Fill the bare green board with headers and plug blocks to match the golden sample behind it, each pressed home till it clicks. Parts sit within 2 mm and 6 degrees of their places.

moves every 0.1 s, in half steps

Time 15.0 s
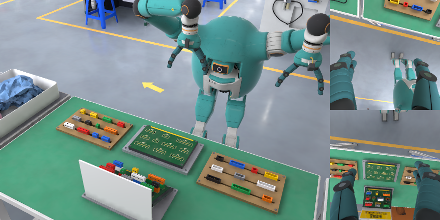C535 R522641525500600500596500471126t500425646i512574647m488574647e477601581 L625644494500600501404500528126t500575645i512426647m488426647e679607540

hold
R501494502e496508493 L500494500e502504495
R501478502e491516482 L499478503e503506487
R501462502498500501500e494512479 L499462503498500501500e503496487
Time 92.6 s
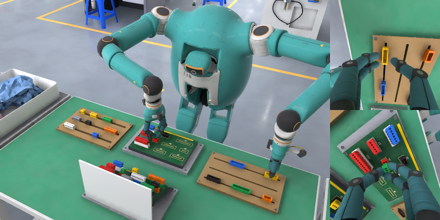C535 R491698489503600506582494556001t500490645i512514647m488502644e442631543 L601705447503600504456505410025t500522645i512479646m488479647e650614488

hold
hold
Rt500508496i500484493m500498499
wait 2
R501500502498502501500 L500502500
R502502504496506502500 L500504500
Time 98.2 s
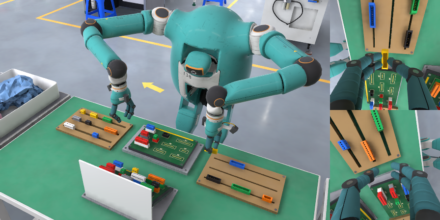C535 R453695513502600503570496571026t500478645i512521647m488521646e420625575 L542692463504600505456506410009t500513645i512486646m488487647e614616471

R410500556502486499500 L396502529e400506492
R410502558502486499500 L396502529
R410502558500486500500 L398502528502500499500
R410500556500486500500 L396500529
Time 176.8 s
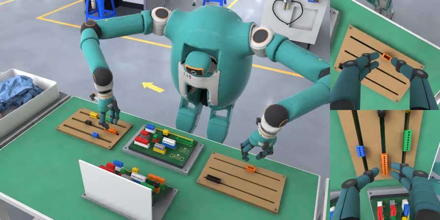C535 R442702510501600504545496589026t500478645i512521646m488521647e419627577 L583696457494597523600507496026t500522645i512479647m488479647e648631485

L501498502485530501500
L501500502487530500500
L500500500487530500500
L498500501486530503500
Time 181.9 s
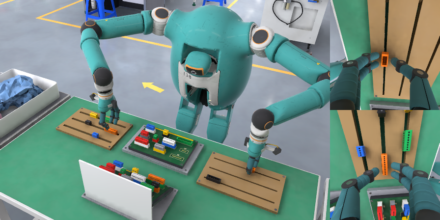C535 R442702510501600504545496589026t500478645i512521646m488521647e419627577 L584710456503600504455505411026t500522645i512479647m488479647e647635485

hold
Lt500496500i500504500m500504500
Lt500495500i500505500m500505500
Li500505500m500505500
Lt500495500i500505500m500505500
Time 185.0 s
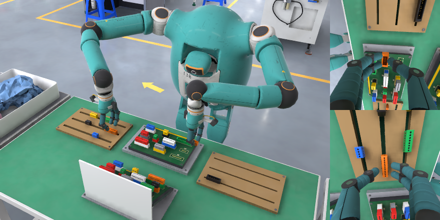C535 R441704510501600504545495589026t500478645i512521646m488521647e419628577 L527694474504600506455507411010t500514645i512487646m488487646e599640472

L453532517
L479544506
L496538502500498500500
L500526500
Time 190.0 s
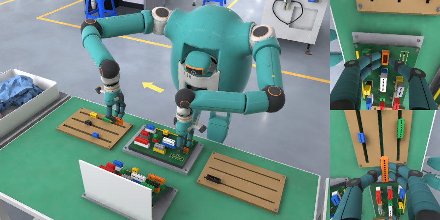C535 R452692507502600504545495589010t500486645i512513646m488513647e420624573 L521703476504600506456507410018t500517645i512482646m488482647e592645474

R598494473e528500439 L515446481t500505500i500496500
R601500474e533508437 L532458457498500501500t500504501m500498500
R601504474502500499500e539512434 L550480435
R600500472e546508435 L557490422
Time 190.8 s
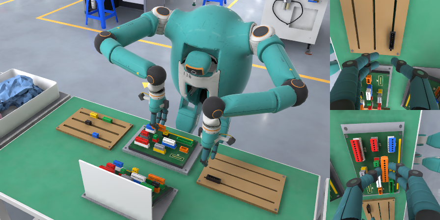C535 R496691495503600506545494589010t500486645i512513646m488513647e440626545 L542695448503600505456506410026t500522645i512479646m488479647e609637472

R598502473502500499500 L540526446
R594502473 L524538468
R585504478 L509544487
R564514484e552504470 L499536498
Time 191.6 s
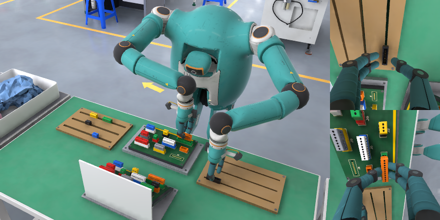C535 R520697488503600507545493589010t500486645i512513646m488513647e461631531 L546705443503600504456505410026t500522645i512479646m488479647e611641473

hold
hold
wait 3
R501502502
hold
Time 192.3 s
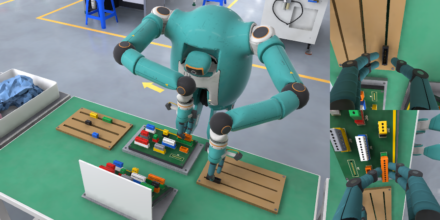C535 R520698489503600506545493589010t500486645i512513646m488513647e460631531 L547705443503600504456505410026t500522645i512479646m488479647e611641473

Rm500486494
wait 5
R500502500 L500502500
R501504502500498500500 L502504499
R501506502 L502508499
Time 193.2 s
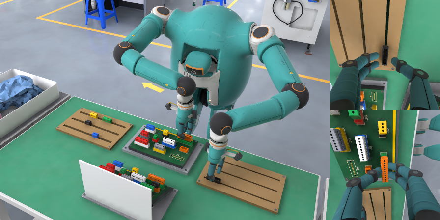C535 R520698489503600506544493589009t500486645i512513646m488513647e460631531 L547706443503600504456505410026t500522645i512479646m488479647e611641473

R503508501 L502510499
R500510500 L500510500
R500510500 L500510500
R500510500 L500510500
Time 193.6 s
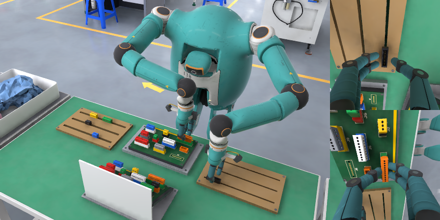C535 R520700489503600506544493590009t500486645i512513646m488513647e461632531 L547708442503600504456505410026t500522645i512479646m488479647e611642473

R498514501 L500510500
L500510500
R500504500 L500508500
L500506500
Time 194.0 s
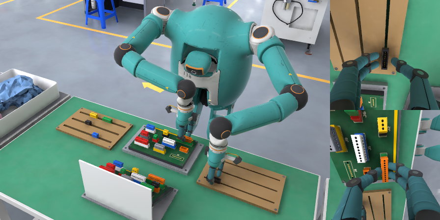C535 R520701489503600506544493590009t500486645i512513646m488513647e461633531 L547710443503600504456505410026t500522645i512479646m488479647e611643473

hold
L500502500
hold
hold
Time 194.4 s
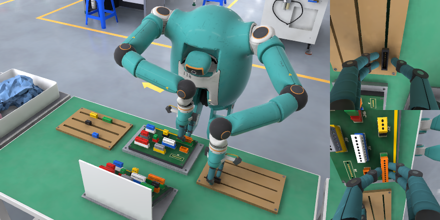C535 R520701489503600506544493590009t500486645i512513646m488513647e461633531 L547710443503600504456505410026t500522645i512479646m488479647e611643473

R500510500 Lt500496500i500504500m500505500
R500514500
R498518501 Lt500496500i500504500m500505500
R498522501500500500500 Lt500496500i500504500m500505500
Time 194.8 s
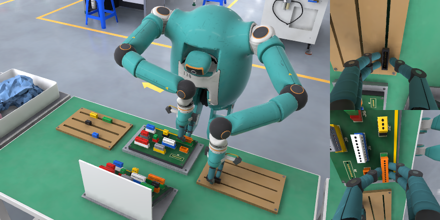C535 R520702489503600506544493590009t500487645i512513646m488513646e461634531 L547710443503600504456505410018t500518645i512483646m488484647e611643473

Lt500496500i500504500m500505500
R499520503 Lt500496500i500504500m500505500
Lt500498500i500505500m500505500
Lt500499500i500501500m500501500
Lt500494497i500504498m500505497
Lt500487495i500508497m500509496
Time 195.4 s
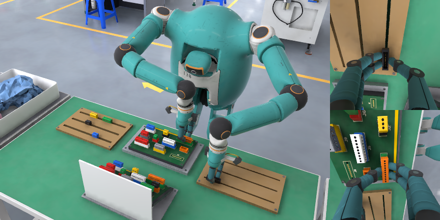C535 R520702489503600506544494590009t500487645i512513646m488513646e461634532 L547710443503600504456505410011t500515645i512486646m488488647e611643473

Lt500483492i500511495m500513494
Lt500485493m500512495
L498498496t500485493i500512495m500513495
hold
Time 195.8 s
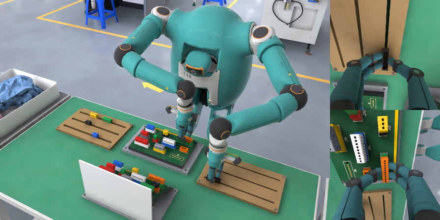C535 R520702489503600506544494590009t500487645i512513646m488513646e461634532 L547710443503600504456505410010t500514645i512487646m488488646e611643473

L498498496i500511496
hold
hold
R498512501t500512496i500490497m500490497
R498502501t500504499i500497499m500496499 L501496497
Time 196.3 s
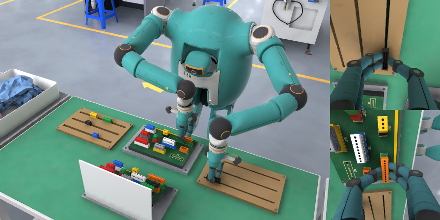C535 R520702489503600506544493590009t500487645i512513646m488513646e461634531 L547710443503600504456505410010t500514645i512487646m488487647e611643473

Rt500499500i500501500m500501500 L501486497
R500502500t500498500i500502500m500502500 L499472498500500500500
R501488502t500497500i500503500m500503500 L499448498
R495474503t500496500i500504500m500504500 L496434504502500499500
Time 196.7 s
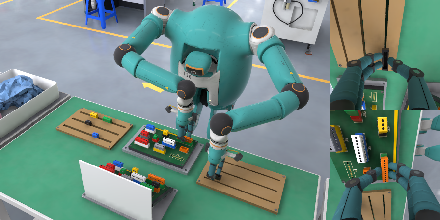C535 R520701489503600506544493590015t500484645i512515647m488515647e461633531 L547703442503600504456505410010t500514645i512487646m488488647e611640472

R469468513t500494500i500505500m500506500 L471436523
R441472529 L445454543
R417484539500500500500t500497500i500503500e425480546 L427476554
R406496545 L420492560503500496500
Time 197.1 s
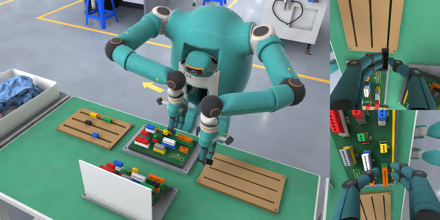C535 R509695494503600505544494590025t500478645i512520647m488521647e449629538 L536693450503600504456505410010t500514645i512487646m488488647e605636471

R402502546 L419500562
R401502547 L419504562
R402500545501500502500 L427512556503500501500
R400500545 L436522547
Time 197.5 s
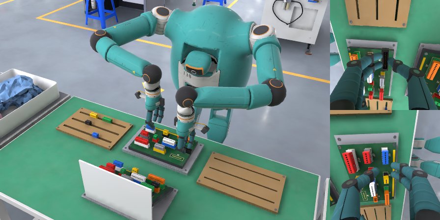C535 R487695505503600505544494590026t500478645i512521647m488521647e432627553 L519693463504600506456507410010t500514645i512487646m488488647e589638473

R401502547500502500500e443482582 L461536529
R402502546 L485544510
R404502545 L499540503
R404500545501500502500 L502526499
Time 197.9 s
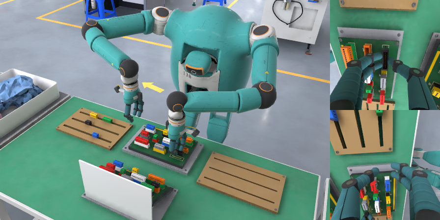C535 R465695515503600505545494589026t500478645i512521647m488521647e421624572 L513701467504600506456507410010t500514645i512487646m488488647e584642474

R400500545 L500512500
R402502546
R406506545498500501500
R416512537e489482563
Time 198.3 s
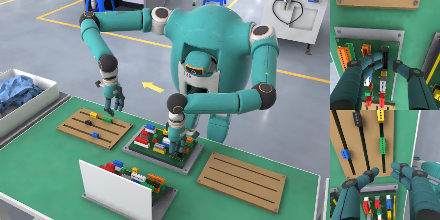C535 R443695525502600504545495589026t500478645i512521647m488521647e415620590 L513703467504600506456507410010t500514645i512487646m488488647e584643475

R442528527
R470542515
R487540506
R498528501
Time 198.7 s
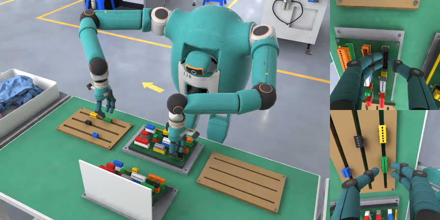C535 R435702529502600504545495589026t500478645i512521647m488521647e415621595 L513703467504600506456507410010t500514645i512487646m488488647e585643474

R502514499
hold
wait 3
L501502502
hold
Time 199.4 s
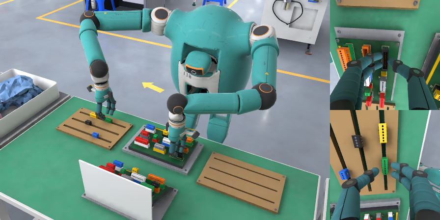C535 R435704529502600504545495589026t500478645i512521647m488521647e415622595 L514703467504600506456507410010t500514645i512487646m488488647e585643474

L501502502
hold
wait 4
Lt500486494i500512495m500514494
hold
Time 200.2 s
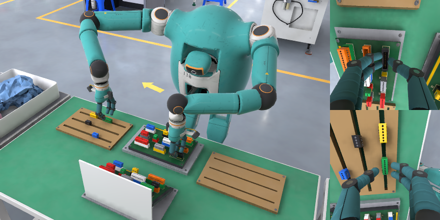C535 R435704529502600504545495589026t500478645i512521647m488521647e415622595 L514703467504600506456507410010t500514645i512487646m488488647e585643475

hold
R500502500 L500502500500502500500
R500506500 L500504500500506500500
R500508500 L498506501499506498500
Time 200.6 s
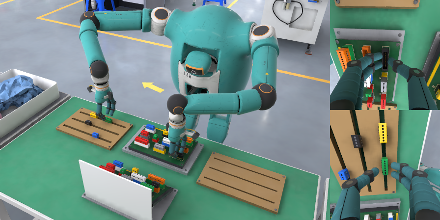C535 R435705529502600504545495589026t500478645i512521647m488521647e415622595 L514704467504600506454507412010t500514645i512487646m488488646e585643475

R500508500 L500508500
R501510502 L500510500500502500500
R501510502 L500512500
R500510500 L500510500
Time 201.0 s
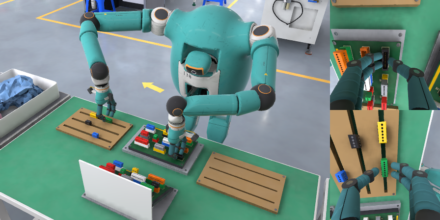C535 R435707529502600504545495589026t500478645i512521647m488521647e415623595 L514706467505600506453507412010t500514645i512487646m488488646e584644475

R499510498
R499510498
R500510500
R500508500
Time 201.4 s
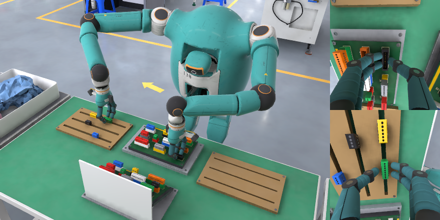C535 R435709529502600504545495589026t500478645i512521647m488521647e415624594 L514706467504600506453507412010t500514645i512487646m488488646e584644475

hold
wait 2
Rt500505500i500495500m500495500 L500510500
L500514500
Ri500495500m500495500 L500518500
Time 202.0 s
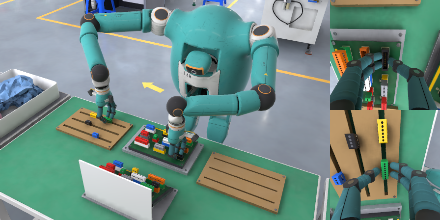C535 R435709529502600504545496589020t500481645i512518647m488518647e415625594 L514706467504600506453507412009t500514645i512487646m488488646e584644475

Rt500505500i500495500m500494500 L500522500
Rt500504500i500495500m500495500 L500522500t500486494i500511496m500513495
Rt500504500i500495500m500494500 L502524499
Rt500501500i500499500m500499500
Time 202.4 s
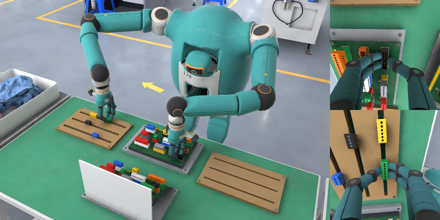C535 R435709530502600504545495589011t500485646i512513647m488513647e415625594 L513706467504600505453506412009t500513644i512486646m488487646e584644475

Rt500507498i500495498m500495498
Rt500513495i500491496m500490496 L501522502
Rt500517492i500488494m500487494
Ri500488495
Rt500516492i500487495m500486494
R498498496t500516493
Rm500487495
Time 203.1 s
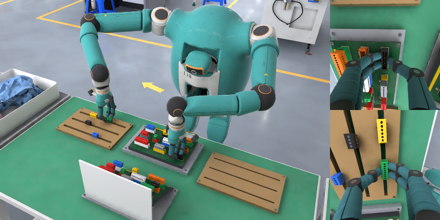C535 R435709529502600504545495589009t500486645i512513646m488513647e415625594 L513706467504600505453506412009t500513644i512486646m488487646e584645475

R497498495
hold
hold
R499484498 L501512502t500490496i500509497m500511496
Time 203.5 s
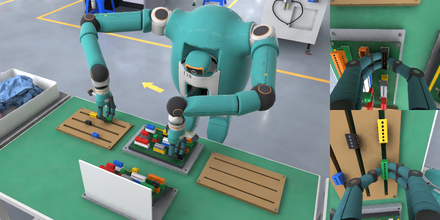C535 R435709529502600504545495589010t500486645i512513646m488513647e415625594 L513706467504600505453506412009t500513644i512486646m488487646e584644475

R499466498 L501504502t500497499i500503499m500504499
R498440496 L501502502t500501500i500499500m500499500
R505424493 L500502500t500502500i500498500m500498500
R533436472502500499500 L500492500t500503500i500496500m500496500
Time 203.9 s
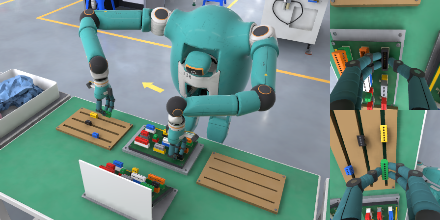C535 R435697528502600504545496589010t500486645i512513646m488513647e415620595 L514706467504600506453507412013t500515644i512484646m488485647e584644475

R564460450e511494437 L500476500t500503500i500496500m500496500
R580482436 L500454500t500503499
R584496431 L504436500t500502500m500496500
R583502434502500499500 L524430499t500503501i500498500
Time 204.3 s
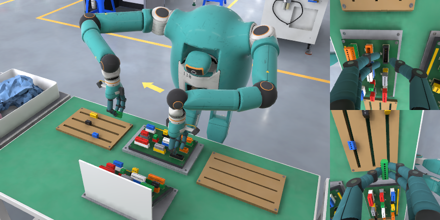C535 R451691515502600505545495589009t500486645i512513646m488513647e418621579 L514697467504600506453507412020t500518644i512481646m488481647e585639474

R583502434 L547434496t500503501
R587502432e545512411 L573454495t500503501
R585502433e550508412 L591476495
R583502434e556510416 L598488494
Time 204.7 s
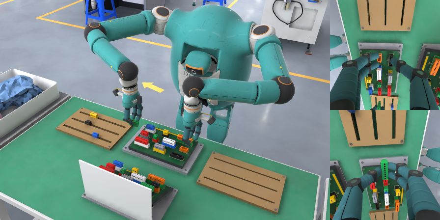C535 R470691500502600505545494589009t500486645i512513646m488513647e428624559 L529685466504600505453507412025t500521645i512479646m488479647e600634471

R583504434 L596492495
R582500432500500500500 L587490495
R583502434 L579494497
R583502434 L564494495
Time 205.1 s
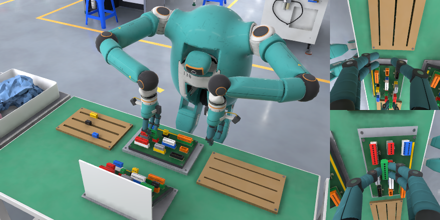C535 R489692486502600506545493589009t500486645i512513646m488513647e444626542 L549683466504600505453507412025t500522645i512479646m488479647e619632473

R583500434499500498500 L551494495
R580502436e591500446 L535498498
R572504442e590498453 L522500500
R556514454 L511500499
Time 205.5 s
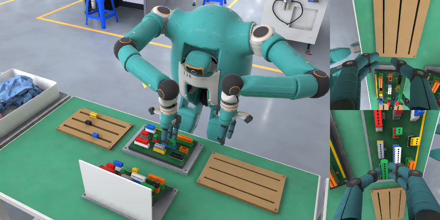C535 R506691471503600507545493589009t500486645i512513646m488513647e464627530 L557682465504600506452507412025t500522645i512479646m488479647e627630475

R539528470
R519528484
R504522496500500500500
R500514500
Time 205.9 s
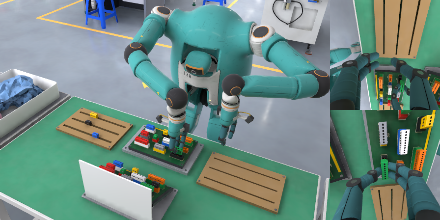C535 R511697467503600507545493589009t500486645i512513646m488513647e472630527 L557682465505600506453507412025t500522645i512479646m488479647e627630475

hold
hold
hold
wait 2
R501502502
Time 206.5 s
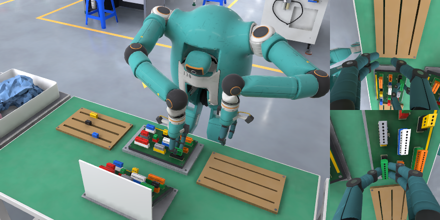C535 R511698467503600507545493589009t500486645i512513646m488513647e472631527 L557682465505600506453507412025t500522645i512479646m488479647e627630475

hold
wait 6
R501502502
R501506502498500501500
R501508502
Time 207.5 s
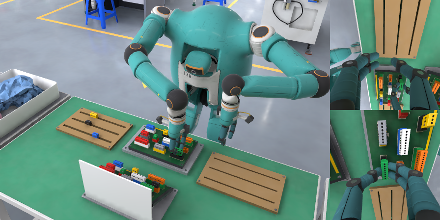C535 R512698468503600506545493589009t500486645i512513646m488513647e471631527 L557682465505600506453507412025t500522645i512479646m488479647e627630475

R500510500
R500510500
R500512500
R498514501
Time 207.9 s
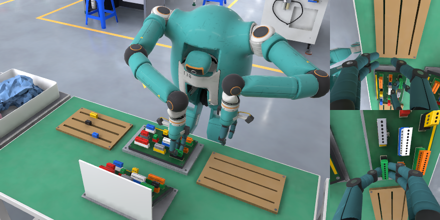C535 R512701468503600506545494589010t500486645i512513646m488513647e472632527 L557682465505600506453507412025t500522645i512479646m488479647e627630475

R500508500
hold
hold
R500510500
R500514500
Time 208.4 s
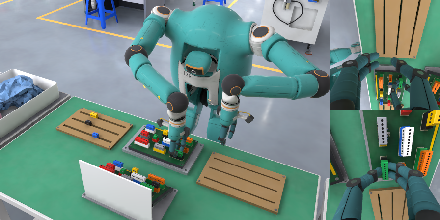C535 R512701468503600506545494589009t500487645i512513646m488513647e472633527 L557682465505600506453507412025t500522645i512479646m488479647e627630475

R500518500
R500522500
hold
R498520501
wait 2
R499512503t500508497i500493498m500493498
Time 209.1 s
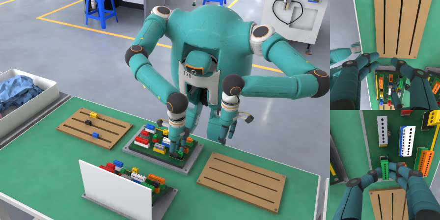C535 R512702467503600505545494589009t500487645i512513646m488513646e472633527 L557683465505600506453507412025t500522645i512479646m488479647e627630475

R499502503t500499500i500499500m500499500
Rt500499500i500502500m500502500
R500500500t500498500i500503500m500503500
R500488500t500497500i500504500m500504500
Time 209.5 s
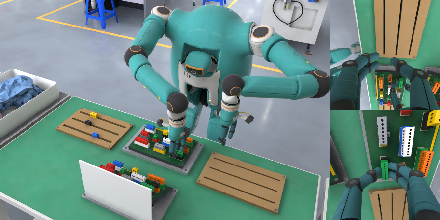C535 R512702468503600506545494589013t500484645i512515647m488515647e472633527 L557683465505600506453507412025t500522645i512479646m488479647e627630475

R495474503t500494500i500506500m500506500
R474468515t500494500
R448472530t500496500e435476521
R426484544
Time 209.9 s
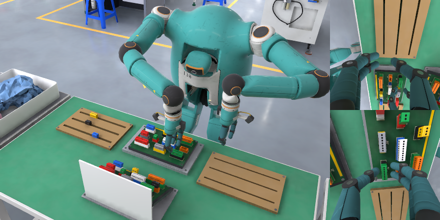C535 R506696471502600506545494589025t500478645i512520647m488520647e464629530 L557682465504600506453507412025t500522645i512479646m488479647e627630475

R413494550
R410500552
R410502552
R410502552e427490561
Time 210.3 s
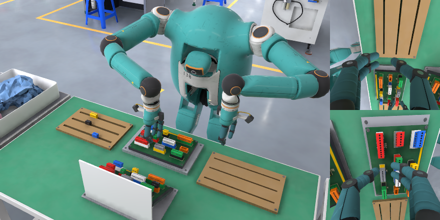C535 R486695482503600505545494589026t500478645i512521647m488521647e444628541 L557682465504600506453507412025t500522645i512479646m488479647e627630475

R411500551500500500500
R410500552
R410504554
R410500552
